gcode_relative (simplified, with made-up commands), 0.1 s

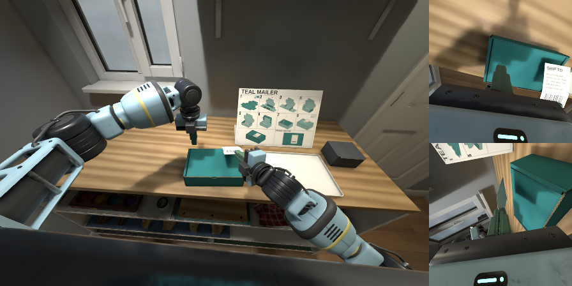R 471 -50 168, 83 45 -32, -34 -4 -94, 0. L 529 128 164, 0 0 -100, 8 -100 0, 0. Base. Head 5 43. Camera 101 7 564, 73 6 -68, 9 -100 0

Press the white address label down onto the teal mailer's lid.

T1 G91 G1 X-3.3 Y17.7 Z-7.9 A0.2 B-1.7 C0.0 S0.0
T2 G91 G1 X6.4 Y-14.4 Z-1.5 A0.0 B0.0 C0.0 S0.3
